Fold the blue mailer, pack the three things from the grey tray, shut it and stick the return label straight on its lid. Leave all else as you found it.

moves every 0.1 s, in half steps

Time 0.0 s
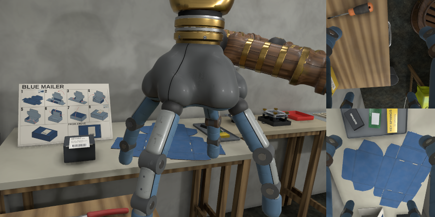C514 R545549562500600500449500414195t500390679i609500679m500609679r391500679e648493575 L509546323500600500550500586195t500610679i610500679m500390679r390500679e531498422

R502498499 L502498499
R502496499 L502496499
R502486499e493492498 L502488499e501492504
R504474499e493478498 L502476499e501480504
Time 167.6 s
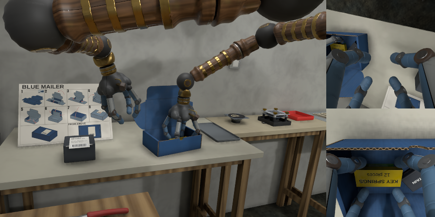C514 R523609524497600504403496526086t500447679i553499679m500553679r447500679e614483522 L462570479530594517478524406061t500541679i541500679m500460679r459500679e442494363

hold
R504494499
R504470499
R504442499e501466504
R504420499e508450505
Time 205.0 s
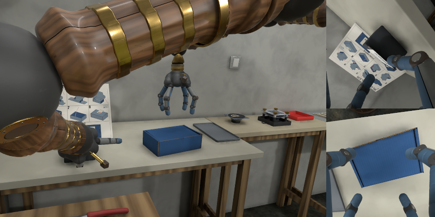C514 R516569521504600492418508556135t500422679i578500679m500577679r423500679e611459520 L425593452470542586514591460044t500532679i644500660m500469679r354500658e463513301

R493454528501522497500 L502512499
L504502499
R504498499
hold
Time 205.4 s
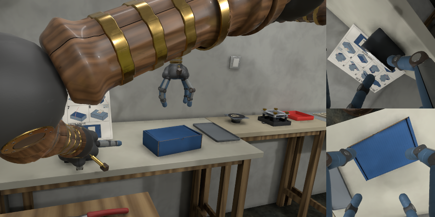C514 R515563525505600492424509564136t500422679i578500679m500577679r423500679e610457520 L425595452470542586514591460044t500532679i644500660m500469679r354500658e464515301

hold
hold
R504500499
hold
R504500500
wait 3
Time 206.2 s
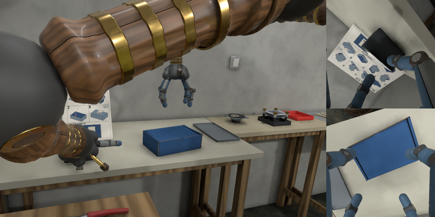C514 R515564525505600492423509564136t500422679i578500679m500577679r423500679e610457520 L425595452470542586514591460044t500532679i644500660m500469679r354500658e464515301

Rt500505500i495500500m500495500r505500500 L497506520
Rt500510500i490500500m500490500r511500500 L491516540500498500500
Rt500512500i488500500m500488500r512500500 L488518543
Rt500511500i488500500m500488500r512500500 L491514533
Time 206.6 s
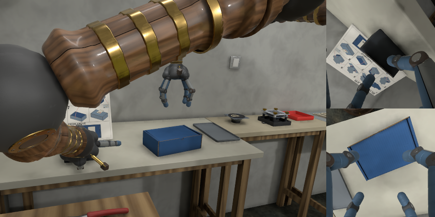C514 R515564525505600492423509564118t500431679i570500679m500569679r431500679e610457520 L423598459470542585514591460044t500532679i644500660m500469679r354500658e461518308

Rt500512500i488500500m500488500r512500500 L495506517
Rt500512500i488500500m500488500r512500500 L501500504
Rt500513500i488500500m500488500r512500500
Rt500513500i488500500m500487500r512500500
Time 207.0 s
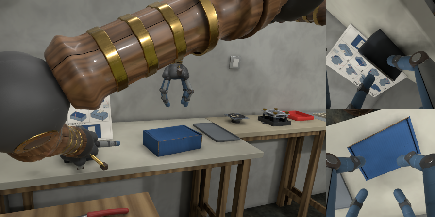C514 R515564525505600492423509564089t500446679i555500679m500555679r445500679e610457520 L422599461470542585514591460044t500532679i644500660m500469679r354500658e461519310

Rt500513500i488500500m500487500r512500500
Rt500513500i488500500m500487500r512500500
Rt500513500i487500500m500487500r513500500 Lt500499500i502500498m500501500
Rt500506500i487500500m500487500r513500500 Lt500495500m500505500
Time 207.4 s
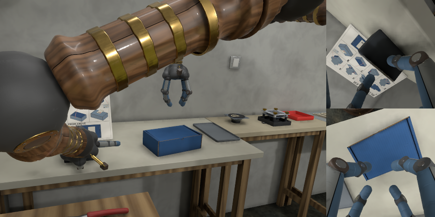C514 R515564525505600492423509564056t500463679i541500679m500540679r460500679e610457520 L422599461470542585514591460044t500532679i644500660m500469679r354500658e461519310

Rt500506500i494500500m500494500r506500500
Ri494500499m500495499r505500499 Lt500495500m500506500
Rt500505498i495500498m500495498r504500498 Lt500495500m500506500
Rt500507497i490500496m500489496r510500496 Lt500495500m500506500
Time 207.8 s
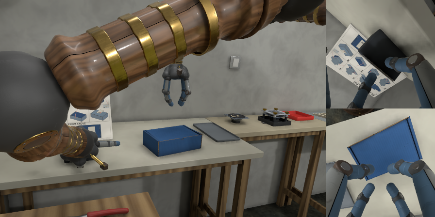C514 R515564525505600492423509564042t500469679i532500679m500531679r468500678e610457520 L422599461470542585514591460031t500525679i643500661m500475679r354500658e461519310

Rt500499500i499500500m500499500r501500500 Lt500495500m500506500
Rt500498501m500503501 Lt500495500m500506500
Rm500505502 Lt500495500m500506499
Lt500495500m500506499
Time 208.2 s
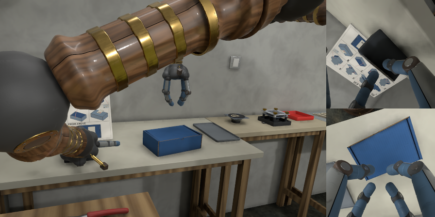C514 R515564525505600492423509564040t500470679i530500678m500530678r470500678e610457520 L422599461470542585514591460017t500519679i643500661m500482679r354500658e461519310

Lt500495500m500506500
Lt500495500m500505500
Lt500495500m500505500
Lt500495500m500506500
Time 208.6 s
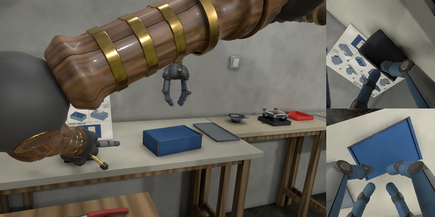C514 R515564525505600492423509564041t500470679i531500678m500531679r470500678e610457520 L422599461470542585514591460006t500513679i643500661m500487680r354500658e461519310

Lt500495499m500501499
Lt500496500m500503499
Lt500497497i502500498m500509495r502500501
Lt500492494i499500501m500517490r505500504
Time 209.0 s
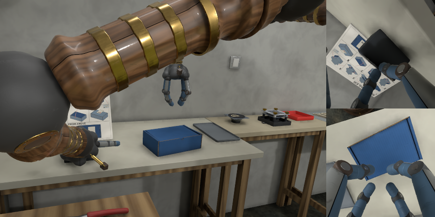C514 R515564525505600492423509564041t500470679i531500678m500531679r470500678e610457520 L422599461470542585514591460000t500508679i642500661m500489680r355500658e461519310

Lt500487490i495500504m500524484r508500506
Lt500487492i493500506r508500506
Li492500506m500522486r508500506
Li492500506r508500505
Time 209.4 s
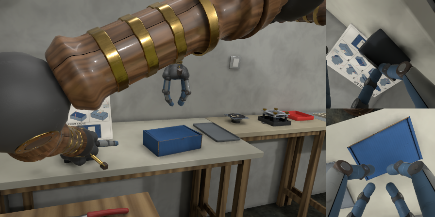C514 R515564525505600492423509564041t500470679i531500678m500531679r470500678e610457520 L422599461470542586514591461000t500507677i635500666m500491679r364500665e461520310

Li493500505r508500505
Lr508500505
Li498500501r508500505
L505492496r508500504
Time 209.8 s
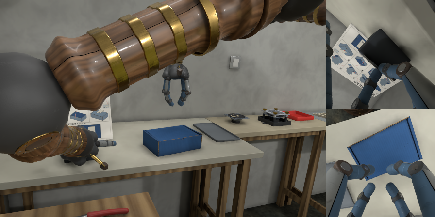C514 R515564525505600492423509564041t500470679i531500678m500531679r470500678e610457520 L422599461470542586514591461000t500507677i629500671m500491679r374500671e461520310

L504484494i499500500r508500504
L505472492t500489493i497500502r507500504
L507462485i495500503m500522485
L509450479i495500503r504500502e483448489
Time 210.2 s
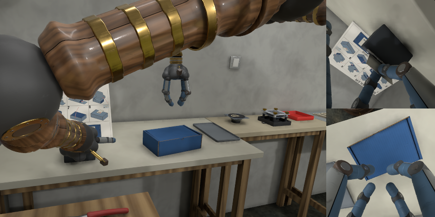C514 R515564525505600492423509564041t500470679i531500678m500531679r470500678e610457520 L422594460469542585514591460000t500506676i626500673m500492678r382500676e459514308

L511444479i498500501
L511438477i498500501
L513432472
R504500499500508500500 L511446477
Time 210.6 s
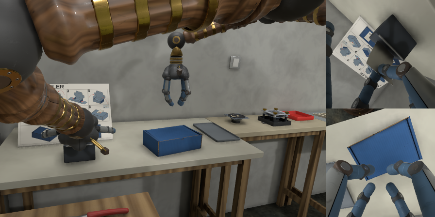C514 R515564525505600492423509564041t500470679i531500678m500531679r470500678e610457520 L424581454469542585514591460000t500506677i623500674m500492678r385500677e457500303

R506498500502520499500 L507474489
R507498502502528499500
R505498502501530497500e492494495
R507498502501530497500
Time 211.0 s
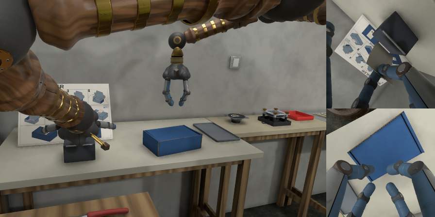C514 R516564526505600492437509577041t500470679i531500678m500531679r470500678e610456520 L425578453470542585514591460000t500506677i623500675m500492678r385500677e457498302

R506496500501530497500
R509498501501530497500
R507498502501528497500
R507498502502528499500
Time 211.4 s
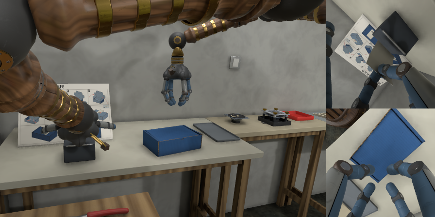C514 R517564526505600492456510589041t500470679i531500678m500531679r470500678e610455519 L425578453470542585514591460000t500506677i623500675m500492678r385500677e458498302

R507498502502530499500e492496496
R507498502501530497500
R506498500501528497500
R507498502501528497500
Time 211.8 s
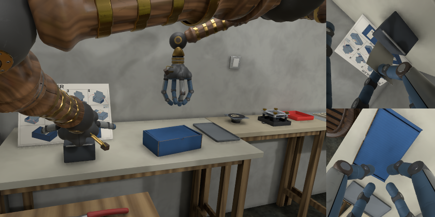C514 R518564526505600492477509597041t500470679i531500678m500531679r470500678e611453519 L425578453470542585514591460000t500506677i623500675m500492678r385500677e457498302

R507498502501530497500
R507498502501530497500e494496496 Lt500491494i499500500m500523484
R507498502502528499500
R507498502502528499500 Li498500501
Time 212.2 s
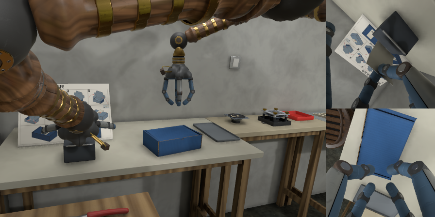C514 R518564527505600492500508600041t500470679i531500678m500531679r470500678e611451519 L425578453470542585514591460000t500506677i621500675m500492678r385500677e458498302

R509500501501528497500 Li497500501m500522485
R507498502501528497500e490500495
R507498502501530497500
R506498500499522498500 Li497500501
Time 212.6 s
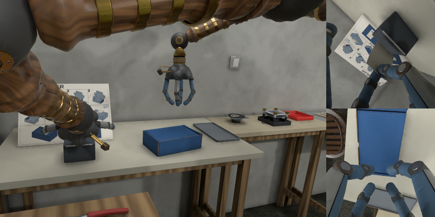C514 R519564528505600492523507597041t500470679i531500678m500531679r470500678e610450518 L425578453470542585514591460000t500506676i618500676m500492678r385500677e458498302

R506498498500508500500
R504498499
hold
R502498499500500500500
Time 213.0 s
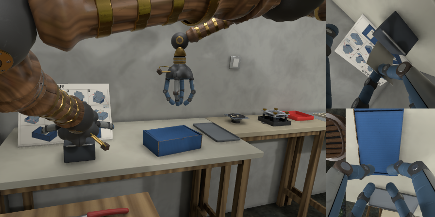C514 R519564528505600492526507596041t500470679i531500678m500531679r470500678e611450518 L425578453470542585514591460000t500506676i616500677m500492678r385500677e458498302

L526496514
L563492538500496500500e475494541
L591492556e466498564
L598492558500496500500e468508569
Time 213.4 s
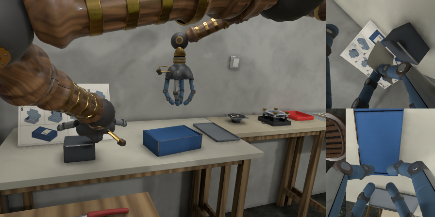C514 R519564528505600492526507596041t500470679i531500678m500531679r470500678e611450518 L438577462468542585515591460000t500506676i616500677m500492678r385500677e454497309

L596492558500494500500
R504498499 L595492556498494501500
L595492555500496500500e481534582
L595492555500496500500t500491495m500523484e485540587
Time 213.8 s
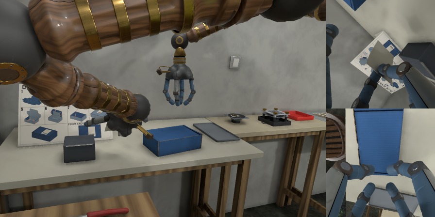C514 R519564528505600492526507596041t500470679i531500678m500531679r470500678e611450518 L459575474464543583517591461000t500506677i616500677m500492678r385500677e449503324

L594492557500494500500e490548593
R504498499 L594492559e497554597
L595490556500496500500e506558598
L595490555500494500500e512560602
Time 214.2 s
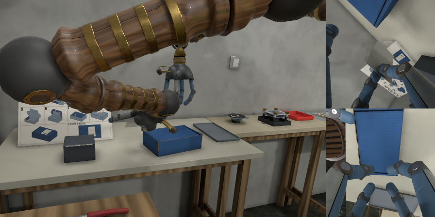C514 R519564528505600492526507596041t500470679i531500678m500531679r470500678e611450518 L479574487461543582518590461000t500506677i616500677m500492678r385500677e448514344

L595492555500494500500e520562606
L594492557500496500500e529562607
L594492557500496500500e536558608
L595492556501496502500e543556610
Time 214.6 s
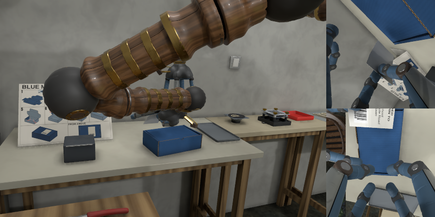C514 R519564528505600492526507596041t500470679i531500678m500531679r470500678e610450518 L499573499459543580520590461000t500506677i616500677m500492678r385500677e454528367

L595492556503494501500e551554609
L593492555502494499500e558548606
L585502550500496500500e559542591
L572520544e556538571
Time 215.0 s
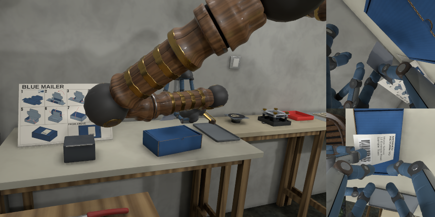C514 R520564528505600492526507596041t500470679i531500678m500531679r470500678e610450518 L518573511456544578521590462000t500506677i616500677m500492678r385500677e466538390

L547538529500498500500e542530544
L520554514e525522514
L504552500e511514496
L505538490497502497500
